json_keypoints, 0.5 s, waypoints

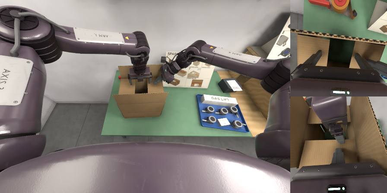R 540 -68 1007, -6 64 -77, 100 9 0, 0. L 545 30 1002, 15 2 -99, 10 -100 0, 110. Base. Head 0 57. Camera 127 0 1487, 54 0 -84, 0 -100 0
{"right": {"points": [546.6, -144.4, 1099.2, 530.0, -69.0, 1006.8, 549.9, -67.3, 1006.8]}, "left": {"points": [526.1, 28.6, 1120.7, 550.8, -34.3, 1002.2, 538.4, 95.1, 1002.2]}, "base": [0.0, 0.0, 0.000], "head": [-0.001, 1.000]}

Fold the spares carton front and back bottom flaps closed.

{"right": {"points": [469.8, -222.5, 1137.8, 458.9, -145.9, 1045.6, 479.0, -145.6, 1045.6]}, "left": {"points": [526.5, 27.4, 1119.1, 551.1, -35.4, 1000.4, 538.7, 94.0, 1000.5]}, "base": [0.1, 0.1, 0.000]}
